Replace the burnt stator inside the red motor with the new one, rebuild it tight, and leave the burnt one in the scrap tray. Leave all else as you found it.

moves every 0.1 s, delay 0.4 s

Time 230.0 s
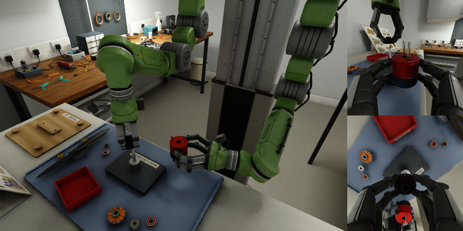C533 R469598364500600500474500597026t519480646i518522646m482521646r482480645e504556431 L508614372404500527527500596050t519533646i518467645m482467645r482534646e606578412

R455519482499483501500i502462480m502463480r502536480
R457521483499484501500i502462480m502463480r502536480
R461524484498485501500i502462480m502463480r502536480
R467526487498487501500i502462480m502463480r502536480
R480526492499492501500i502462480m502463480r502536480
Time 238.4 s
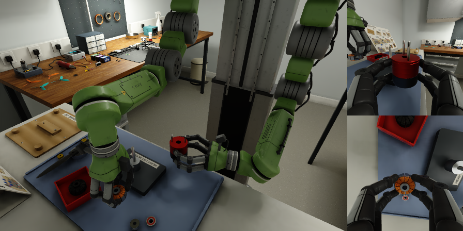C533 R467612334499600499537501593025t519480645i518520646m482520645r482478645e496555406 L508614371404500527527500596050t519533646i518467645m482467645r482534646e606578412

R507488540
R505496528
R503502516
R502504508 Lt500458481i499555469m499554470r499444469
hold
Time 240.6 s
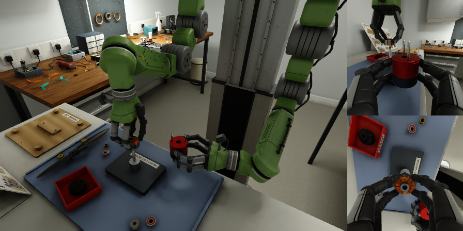C533 R471599366500600500537500593025t520480645i518520646m482520645r482478645e504559432 L508614371404500527527500596050t519533646i518467645m482467645r482534646e606578412

R501516501i502464482m502465482r502536482
R500517501i502464482m502465482r502536482
R500517501i502464482m502465482r502536482
R501515501i502464482m502465482r502536482
R501516502i502464481m502464481r502535482
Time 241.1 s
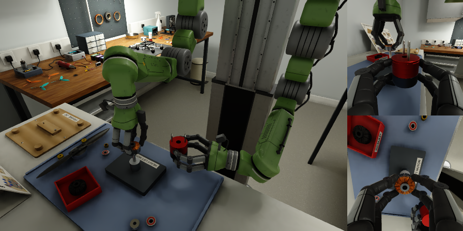C533 R471605366500600500537500593025t519480645i518520646m482520645r482478645e505562433 L508614371404500527527500596050t519533646i518467645m482467645r482534646e606578412

R500516502i502464482m502464482r502535482
R500516502i502464482m502464482r502535482
R501515502i502464481m502464481r502535482
R501515502i502464481m502464481r502535482
R501513502i502464481m502464481r502535482
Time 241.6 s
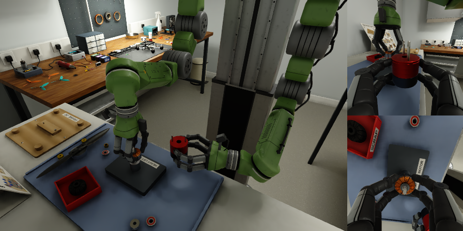C533 R471612366499600500537501593024t519480645i518521645m482520645r482479645e505565433 L508614372404500527527500596050t519533646i518467645m482467645r482534646e606578412

hold
hold
hold
R499500499500500500500
hold
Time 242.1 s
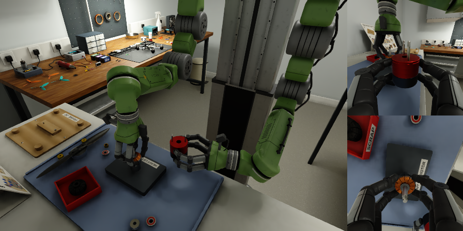C533 R471616366499600499537501593024t519480645i518521645m482520645r482479645e505566434 L508614372404500527527500596050t519533646i518467645m482467645r482534646e606578412

hold
hold
R500499500500500500500
hold
hold
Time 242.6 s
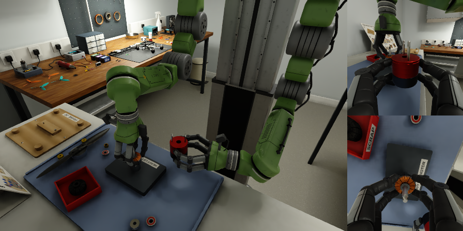C533 R471616365500600500537500593024t519480645i518521645m482521645r482479645e505566434 L508614372404500527527500596050t519533646i518467645m482467645r482534646e606579412

hold
R501499501500500500500
hold
hold
hold
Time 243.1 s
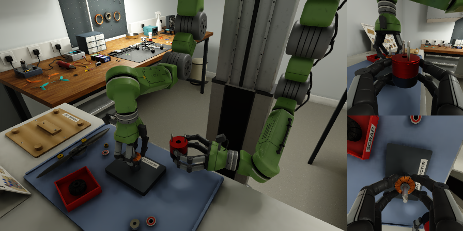C533 R471616365500600500537500593024t519480645i518521645m482521645r482479645e505566434 L508614371404500527527500596050t519533646i518467645m482467645r482534646e606578412

hold
R501505501500501500500t499514495i500478492m500479492r500521492
R501509502500502500500t500501500i500498500m500498500r500502500
R501504502500502500500t500499500i500501500m500501500r500499500
R501498502t500499500i500501500m500501500r500499500
R500492501t500499500i500501500m500502500r500499500
R500487501t500498500i500502500m500502500r500499500
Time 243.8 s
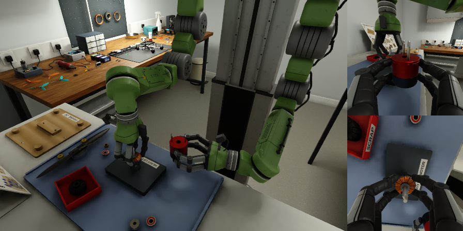C533 R471616365500600500538500593025t519480645i518521645m482521645r482479645e505566434 L508614372404500527527500596050t519533646i518467645m482467645r482534646e606578412

R501483502t499494500i500507500m500507500r500495500
R502483502m500507500
R501484501t499495501r500495501
R500485500m500502501
R500485500t500498501
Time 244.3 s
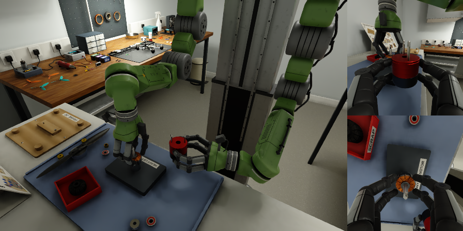C533 R471614365500600500539500592031t520477645i518524646m482524646r482475646e505565434 L508614371404500527527500596050t519533646i518467645m482467645r482534646e606579412

R500485501
R500484502
R497485504i500500501
R487489510500502500500
R478494516500503500500
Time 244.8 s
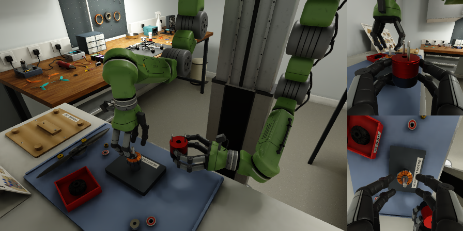C533 R471605366500600500539500592045t519470646i518530646m482531647r482470647e505562433 L508614371404500527527500596050t519533646i518467645m482467645r482534646e606578412

R478501516500503500500
R484506511
R492505506
hold
hold
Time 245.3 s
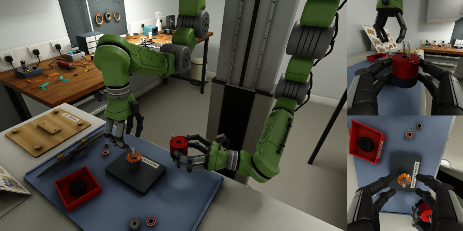C533 R466599369500600500541500591045t519469647i518531647m482531647r482470647e503559433 L508614371404500527527500596050t519533646i518467645m482467645r482534646e606578412

hold
hold
Ri500501500m500501500r500499500
Rt500494502i500507502m500507502r500493502
Rt500480504i500520503m500520503r500479503
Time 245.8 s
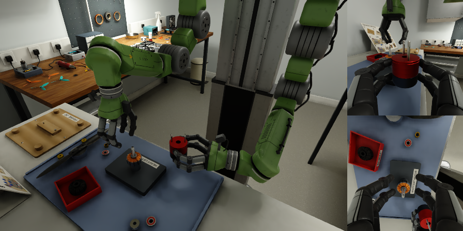C533 R461601372500600500543500590045t519469647i518531647m482531647r482470647e502559434 L508614371404500527527500596050t519533646i518467645m482467645r482534646e606578412

Rt500466502i500534502m500534502r500466502
Rt500467499i500535498m500535498r500465498
Rt500477496i500525496m500525496r500475496
Rt500488497r500488497
hold
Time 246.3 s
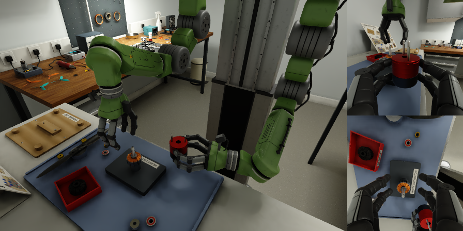C533 R461601372500600500543500590070t519456650i518543650m482543650r482457650e502559434 L508614371404500527527500596050t519533646i518467645m482467645r482534646e606578412

hold
hold
R497500504500501500500t500511500i500495500m500494500r500506500
R492501506500502500500t500513500i500489500m500489500r500511500
R490504508500502500500i500488500m500488500r500511500
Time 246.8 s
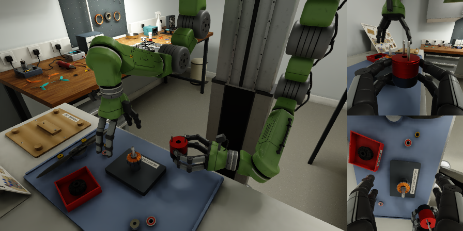C533 R461601372500600500543500590126t519426647i518574647m482573647r482426647e502559434 L508614371404500527527500596050t519533646i518467645m482467645r482534646e606578412

R490507508500502500500t500507499i500489499m500489499r500511499
R491510508500502500500t500506500i500489500m500489500r500511500
R491510507500502500500t500505500i500489500m500488500r500511500
R491510507500502501500t500505500i500488500m500488500r500512500
R491510507t500507500i500488498m500488497r500512498
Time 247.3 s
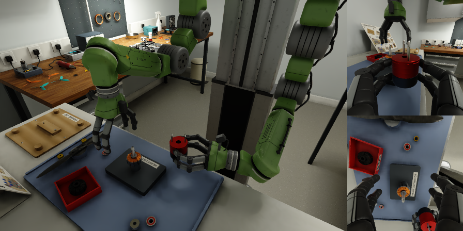C533 R458602374500600500545500589108t519438647i518562647m482562647r482438647e502560434 L508614371404500527527500596050t519533646i518467645m482467645r482534646e606578412

R492511507500502500500t500508500i500488493m500488492r500512493
R492511506t500508500i500487487m500487486r500513487
R492512506500501500500t500508497i500488486m500488487r500512486
R493512506500502501500t500509494i500490491m500490492r500510491
R493512506500502501500t500509491i500492496m500497497r500508496
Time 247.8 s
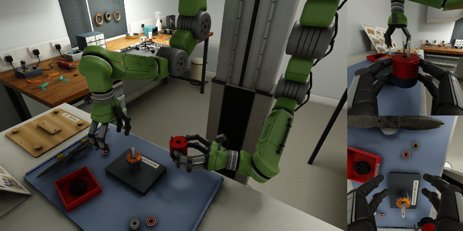C533 R452608378500600500548500588080t519448647i518544646m482544645r482456646e501562436 L508614371404500527527500596050t519533646i518467645m482467645r482534646e606578412

R493512506t500510488i500498499m500498499r500502499
R494513506500501500500t500511489i500497499m500496499r500503499
R494513505t500509493
R494513505500501500500t500506498i500499500m500499500r500501500
R495513505t500499503i500492497m500493497r500508497
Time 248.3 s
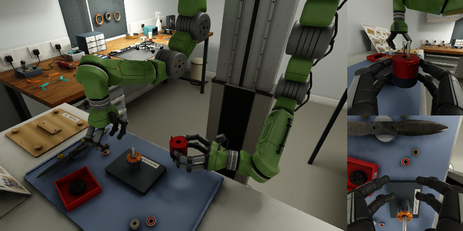C533 R448614380500600500550500586051t519461641i518528631m482529631r482471631e500565436 L508614371404500527527500596050t519533646i518467645m482467645r482534646e606578412

R496514504500501501500t500494502i500499500m500499500r500501500
R497514504t500501499
R498513503499501500500t500505497
R499512502499501500500t500506498
R500507501
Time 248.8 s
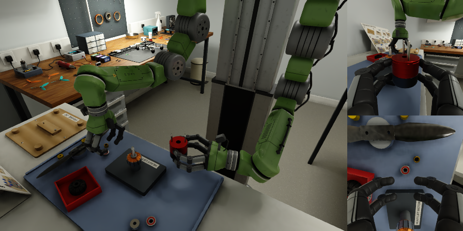C533 R445622382501600500552499586036t519472632i518525630m482525630r482475630e498567437 L508614371404500527527500596050t519533646i518467645m482467645r482534646e606578412

R500502500m500501500
hold
R501499501
R501500501
R502504501
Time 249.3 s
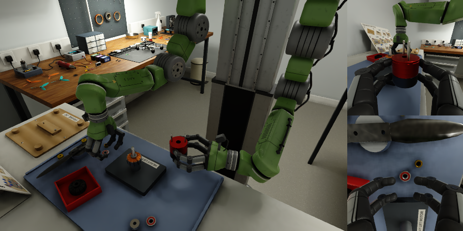C533 R443629383500600500553500585034t519475631i518525630m482524630r482475630e498568437 L508614371404500527527500596050t519533646i518467645m482467645r482534646e606578412

R502509501
R502510501
R501508501
R501507501
R501506501 Li500555470m500554471r500444468
hold
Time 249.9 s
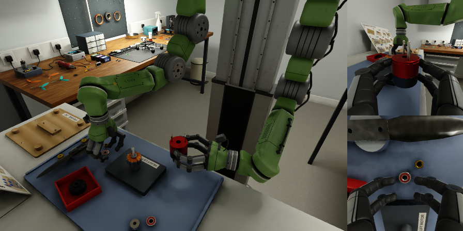C533 R444631384500600500553500585034t519475631i518525630m482525630r482475630e499569437 L508614371404500527527500596050t519533646i518467645m482467645r482534646e606578412

hold
Rt500503500i500498500m500497500r500503500
Rt500505500i500495500m500495500r500505500
hold
Rt500503500i500495500m500495500r500505500
Rt500502500i500495500m500495500r500505500
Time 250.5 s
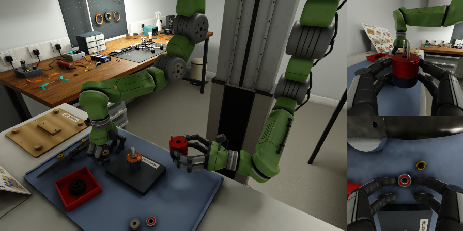C533 R444634384500600500553500585034t519475631i518525630m482525630r482475630e499570438 L508614372404500527527500596050t519533646i518467646m482467645r482533646e606578412

Rt500502500i500495500m500495500r500505500
R501500501t500498500i500501500m500495500r500505500
Ri500501500m500495500r500505500
Rm500495500r500505500
Rm500495500r500505500
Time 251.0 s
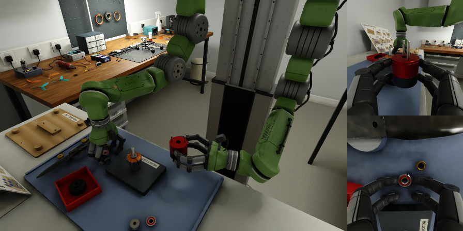C533 R444634384500600500553500585023t519480631i518519630m482519630r482482630e499570438 L508614371404500527527500596050t519533646i518467646m482467645r482533646e606578412

Rm500495500r500505500
Rm500495500r500505500
Rm500495500r500505500
Rm500495500r500505500
Rt500505500i500497499m500498499r500502499
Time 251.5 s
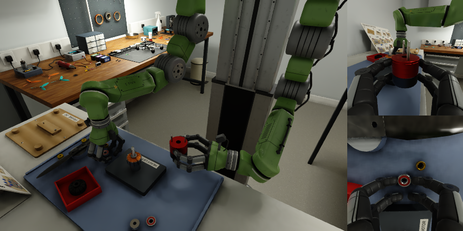C533 R444634384500600500553500585025t519478630i518519630m482512630r482489630e499570438 L508614371404500527527500596050t519533646i518467646m482467645r482533646e606578412

Rt500507499i500493498m500495497r500505497
hold
Rt500506498m500495497r500505497
Ri500493497
hold
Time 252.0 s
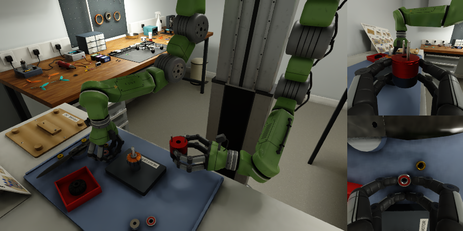C533 R444634384500600500553500585024t519479631i518519630m482507631r482493631e499570438 L508614371404500527527500596050t519533646i518467646m482467645r482533646e606578412

hold
R501496501
R501492501
R500488500
R501486500
R503478499
R506469496
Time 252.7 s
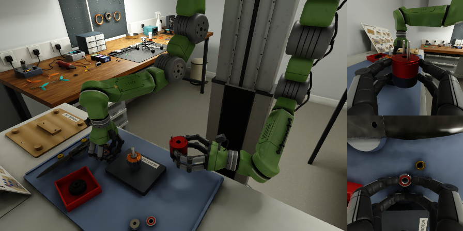C533 R444634384500600500553500585020t519482631i518518630m482506630r482494630e499570438 L508614371404500527527500596050t519533646i518467646m482467645r482533646e606578412

R513463492
R520460487
R528463482
R533468479
R537475476
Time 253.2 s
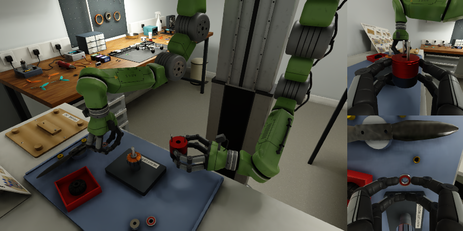C533 R445622382500600500553500585020t519482631i518518630m482506630r482494630e499568438 L508614371404500527527500596050t519533646i518467646m482467645r482533646e606578412

R538481475
R537488476
R534494478
R524501485
R514506492
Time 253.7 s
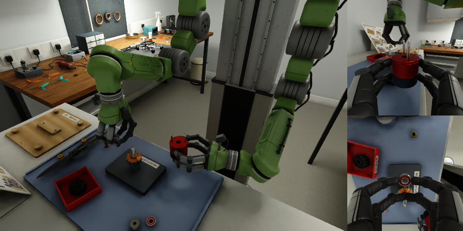C533 R462605372499600500553501585020t519482631i518518630m482506630r482494630e502563435 L508614371404500527527500596050t519533646i518467646m482467645r482533646e606578412

R506505497
R502501500
hold
hold
R500502501
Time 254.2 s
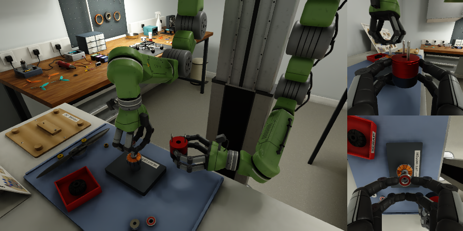C533 R475604364500600500553500585020t519482631i518518630m482506630r482494630e505562431 L508614371404500527527500596050t519533646i518467646m482467645r482533646e606578412

R500504501
R500504501
R500504501
R500504501
R501504501
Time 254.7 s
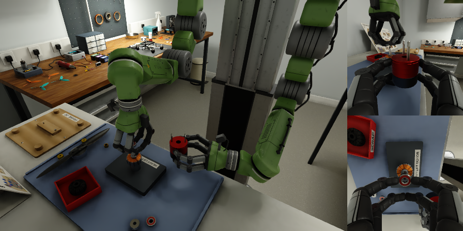C533 R475605363500600500553500585020t519482631i518518630m482506630r482494630e505563431 L508614371404500527527500596050t519533646i518467646m482467645r482533646e606578412

R501503501
hold
hold
R500500501500499500500t500503498i500495498m500496498r500504498
R501500501500498500500t500501500i500498500m500499500r500501500
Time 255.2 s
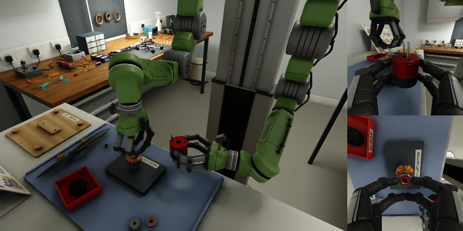C533 R475608363500600500553500585020t519482631i518518630m482506630r482494630e505564432 L508614371404500527527500596050t519533646i518467646m482467645r482533646e606578412

R501499501500497500500t500499500i500501500m500501500r500499500
R501499501500497500500t500499500i500501500
R500499501t500498500i500502500m500502500r500498500
R500497501t500497500i500502500m500503500r500497500
R501494501t500495500i500505500m500507500r500493500
R501493501t500497500i500506500m500513500r500487500
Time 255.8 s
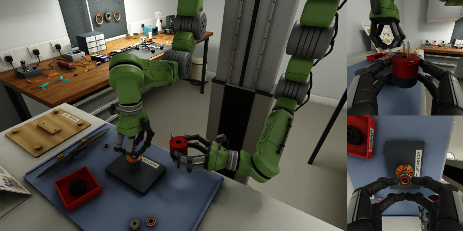C533 R475608363500600500551500586022t519481631i518519631m482507631r482493631e505564432 L508614371404500527527500596050t519533646i518467646m482467645r482533646e606578412

R501494501t499500500i500503500
R500495501t500502500i500500499
Ri500497500
Ri500496500
hold
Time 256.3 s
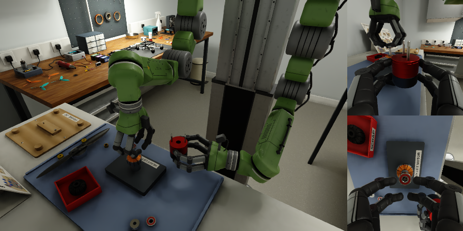C533 R475606363500600500549500587032t519476631i518524631m482514630r482486630e505563432 L508614371404500527527500596050t519533646i518467646m482467645r482533646e606578412

R501499501
Rt500503500i500497500m500497500r500503500
Rt500505500i500495500m500495500r500505500
Ri500495500
Rt500504500i500495500m500495500r500505500
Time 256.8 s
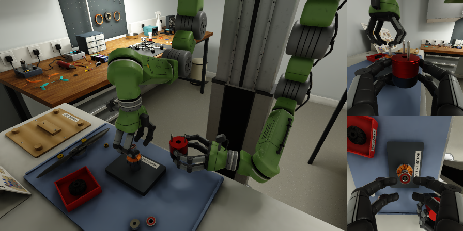C533 R475605363500600500550500587027t519478631i518522631m482521631r482479631e505563431 L508614371404500527527500596050t519533646i518467646m482467645r482533646e606578412

Ri500496500
Rt500503500
Rt500500499i500496499m500497499r500503499
Rt500501500i500499500m500499500r500501500
Rt500501499i500498499m500497499r500503499
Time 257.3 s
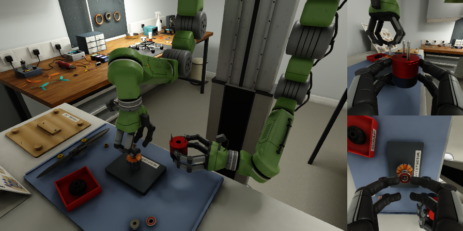C533 R475605364500600500549500587017t519483631i518517631m482517631r482484631e505563432 L508614371404500527527500596050t519533646i518467646m482467645r482533646e606578412

R501501501t500501500i500501500m500501500r500499500
R501502501
R501504500m500501501
R501507500
R501508501
R501511502
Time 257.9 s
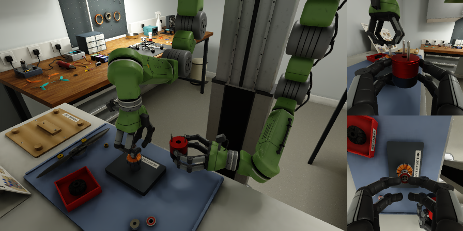C533 R475605364500600500550500587011t519486630i518513630m482513630r482488630e505563432 L508614371404500527527500596050t519533646i518467646m482467645r482533646e606578412

R500514502t500499503i500501502
R500515503
R500515503t499498503i500502503
R501515503
R501514503t499498504i500502504
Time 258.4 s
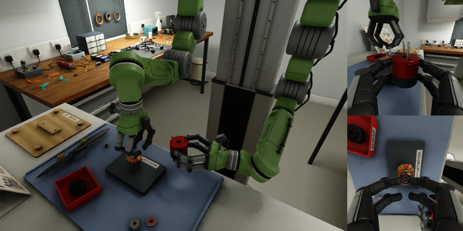C533 R475607363499600500549501587010t519487629i518513629m482514631r482486630e505564431 L508614372404500527527500596050t519533646i518467646m482467645r482533646e606578412

R501515503t500497504i500503504
R501515502i500503504
R501514502i500503504
R501512503t500496504
Ri500503505
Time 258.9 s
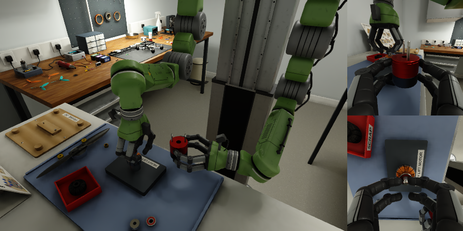C533 R475612363499600500549501587010t518487629i518513629m482514631r482486630e506566432 L508614372404500527527500596050t519533646i518467646m482467645r482533646e606578412

Rt500496505
Rt500496505i500504506
hold
Rt500495505i500505506
Rt501495506
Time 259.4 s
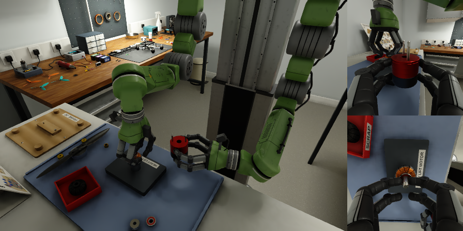C533 R475614363498600499549501587010t518487629i518513629m482514631r482486630e506566432 L508614372404500527527500596050t519533646i518467646m482467645r482533646e606578412

R501508503t501488506i500512507m500506500r500494501
R500499503t501486506i500514507m500507500
R500490503t500485505i500516506r500495500
R500482502500500499500t500493501i500513503
R498476503t499503497i500500497
R494478509t500506496i500494496r500499500
R484486518500501500500t500505497i500493496
R472496527
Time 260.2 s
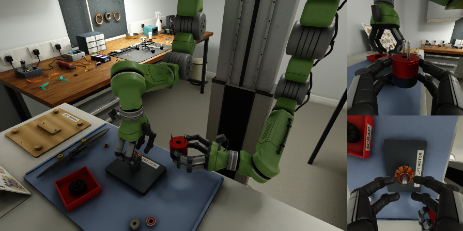C533 R475611363500600500549500587036t519473635i518526635m482520631r482481631e506566432 L508614371404500527527500596050t519533646i518467646m482467645r482533646e606579412

R463506534500501500500
R460513537500501500500
R461518537501502500500
R463523536
R467529532500501501500
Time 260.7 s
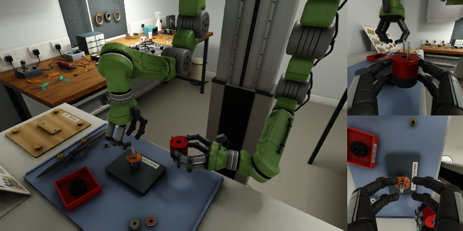C533 R466604372500600500550500586026t519479631i518521631m482521631r482480631e504562435 L508614372404500527527500596050t519533646i518467646m482467645r482533646e606578412

R473535526500501501500
R481535519
R490529510
R497519504
R501508501
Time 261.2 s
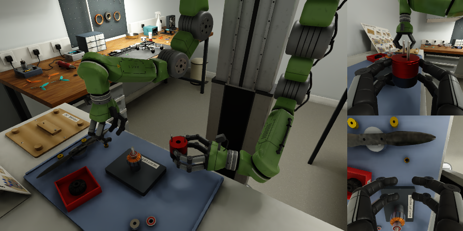C533 R445617390501600500552500585026t519479631i518521631m482521631r482480631e502566441 L508614371404500527527500596050t519533646i518467646m482467645r482533646e606578412

hold
hold
R501500501
R501502501
R501507501
